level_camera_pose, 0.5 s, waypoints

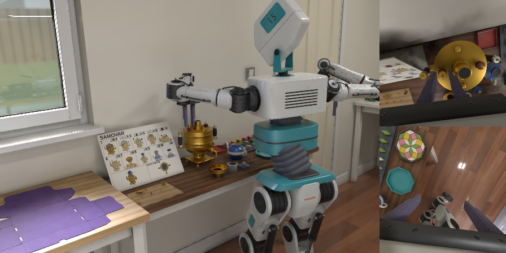R 701 431 1866, 0 100 0, 80 0 -61, 128. L -21 487 1927, 0 100 0, 84 0 55, 34. Base. Camera 730, -1 25 97, 100 4 0
R675608716500600500580500439128 L495622732500600500584500555034 B500500500

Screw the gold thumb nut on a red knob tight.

L495622732500600500496500600034
